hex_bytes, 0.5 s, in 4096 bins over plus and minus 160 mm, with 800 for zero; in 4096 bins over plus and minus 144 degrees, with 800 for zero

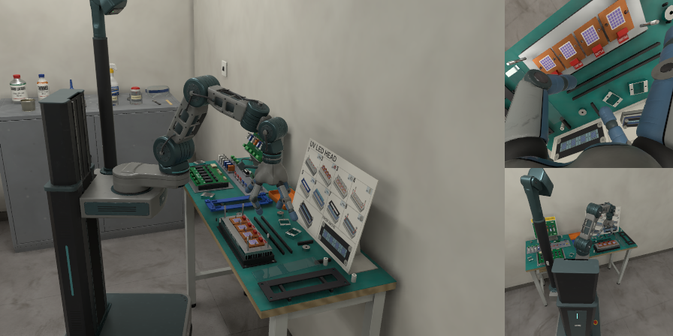R 74 659 1379, 0 100 -1, 82 0 57, 57, tips 0 -38 158, 124 0 138, 0 38 157, -124 0 139. Base. Camera 792, 1 36 93, 100 -3 0

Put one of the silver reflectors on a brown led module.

C31BFE7A87FD80175CA48800800800800800800800800800800800800800800800
